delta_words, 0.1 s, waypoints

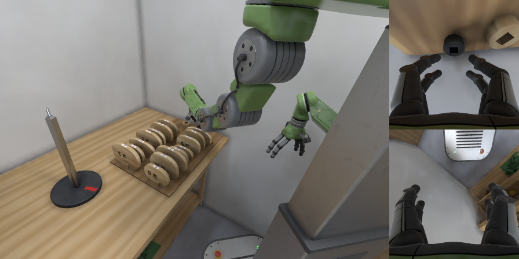R 464 507 665, 0 100 0, -98 0 -19, 126, tips 18 -74 147, 18 74 147, -18 74 147, -18 -74 147. L 84 554 1000, 35 85 40, -76 1 65, 53, tips 18 35 147, 18 -34 147, -18 -34 147, -18 34 147. Base. Camera 637, 4 53 85, 100 -8 0

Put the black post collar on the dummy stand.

R right 0 tipaway 0 L right 2 down 1 cw 5 open 1t500500500i500501500m500501500r500499500 B500500500
